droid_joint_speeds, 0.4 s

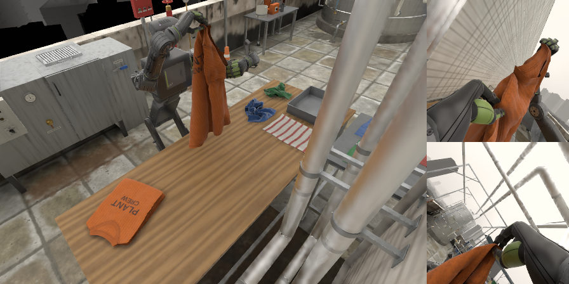R joints 112 18 -30 40 132 -78 -56, 494 -79 781, 20 89 -40, -29 45 84, 0, tips 16 45 122, 22 61 126, 4 60 125, -13 54 121, -28 56 109. L joints 75 36 -42 82 135 -58 24, 499 54 535, -51 -85 -14, -81 53 -25, 0, tips 15 -39 125, 21 -51 126, 5 -50 125, -12 -47 122, -28 -49 109. Torso joints 458. Base. Camera 1318 -796 1113, -54 49 -68, 70 72 -4

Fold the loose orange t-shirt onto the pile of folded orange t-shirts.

[0.00, 0.00, 0.00, 0.00, 0.00, 0.00, 0.00, 1.00, 0.000, 0.000, 0.000, 0.000, 0.000, 0.000, 0.000, 0.000, 0.000, 0.000, 0.000, 0.000, 0.000, 0.000, 0.000, 0.00, 0.00, 0.00, 0.00, 0.00, 0.00, 0.00, 1.00, 0.000, 0.000, 0.000, 0.000, 0.000, 0.000, 0.000, 0.000, 0.000, 0.000, 0.000, 0.000, 0.000, 0.000, 0.000, 0.000, 0.000, 0.000, 0.000]
